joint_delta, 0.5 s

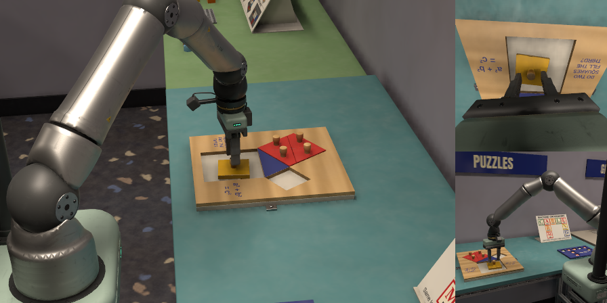R joints -50 47 6 86 -6 47 50, 393 475 45, 0 0 -100, -13 99 0, 40. Torso joints 519. Base. Camera 264 -1077 913, 7 87 -48, 99 -9 -3

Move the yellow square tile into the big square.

R499514498499499486501500 B500500500
